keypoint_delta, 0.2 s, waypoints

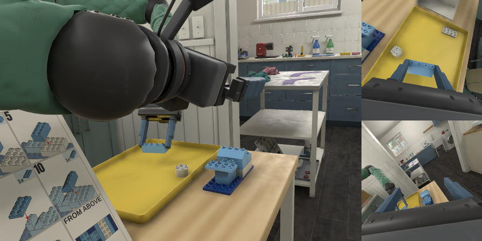R 49 38 424, 55 12 83, 76 33 -55, 110. L -85 244 755, -18 77 -61, -96 0 28, 62. Base. Camera 314, -2 24 97, 100 7 0

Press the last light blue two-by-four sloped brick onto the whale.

R500500500500500500500500500 L557473485501500506479500502 B500500500
